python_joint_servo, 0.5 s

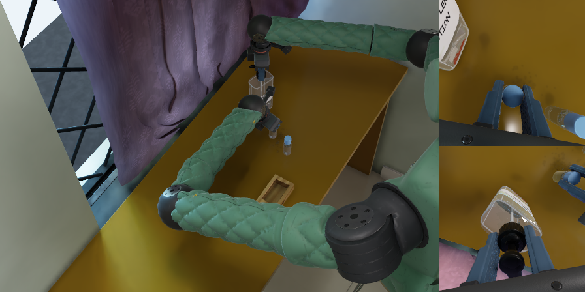R joints 58 26 -66 77 60 -90 -12, 896 -130 198, 0 0 -100, -83 56 0, 31. L joints 58 24 -90 84 -107 46 -23, 774 -89 75, 8 -49 -87, -99 -16 0, 22. Torso joints 880. Base. Camera -254 763 1860, 49 -30 -82, -58 -81 -5
right.servo_j([1.010, 0.461, -1.152, 1.337, 1.049, -1.579, -0.208])
right.gripper.move(0.031)
left.servo_j([1.018, 0.414, -1.569, 1.458, -1.871, 0.808, -0.401])
left.gripper.move(0.022)
torso.move(0.880)
base.move(0.000, 0.000, 0.000)

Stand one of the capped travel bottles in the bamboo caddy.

right.servo_j([1.010, 0.460, -1.152, 1.335, 1.050, -1.579, -0.209])
right.gripper.move(0.021)
left.servo_j([1.033, 0.424, -1.564, 1.484, -1.870, 0.826, -0.384])
left.gripper.move(0.000)
